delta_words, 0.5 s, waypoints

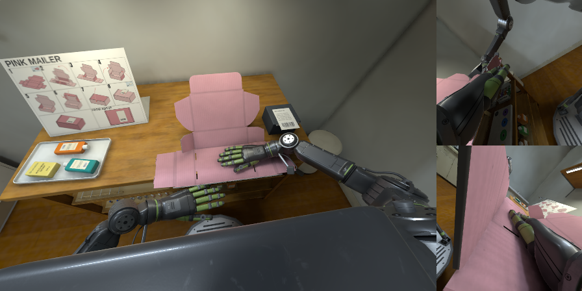R 90 609 283, -46 88 -7, -88 -47 -12, 29, tips 55 104 75, 25 143 97, 4 154 102, -18 145 98, -40 122 85. L -71 562 97, 34 93 11, -89 36 -27, 30, tips 56 -104 75, 27 -144 97, 4 -153 102, -17 -145 97, -39 -121 87. Base. Head -9 57. Camera 1353, 0 84 54, 100 0 0

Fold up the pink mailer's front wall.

R right 1 down 10 near 1 tipright 1 open 1t500499501i504501496m501499501r501499501l500499501 L left 23 away 64 tipaway 7 cw 6 tipleft 9 open 1t500500499i500500500m500500500r500500500l498497496 B500500500 E500500
